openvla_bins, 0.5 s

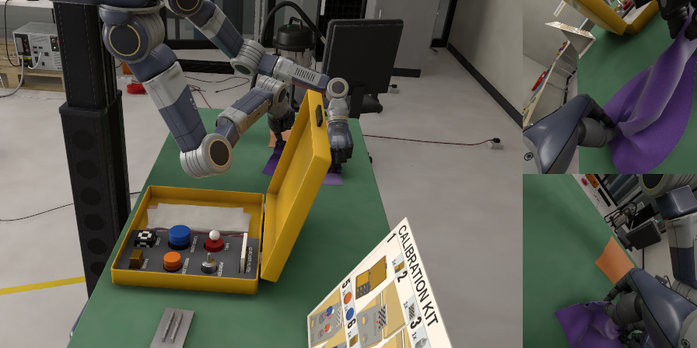R 59 -99 1534, 21 84 49, 5 -51 86, 0, tips 15 39 123, 17 52 125, 7 45 63, -10 43 56, -22 41 51. L 222 -20 1565, 5 87 48, 6 -48 87, 0, tips 14 -40 125, 16 -53 126, 7 -44 64, -10 -41 57, -22 -40 52. Base. Camera 771, 6 -86 -50

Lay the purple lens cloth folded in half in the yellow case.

125 128 129 128 128 128 0 128 128 128 128 128 128 128 128 128 128 128 128 128 128 128 128 121 124 128 128 128 0 128 128 128 128 128 128 128 127 128 127 127 127 128 128 128 128 128 128
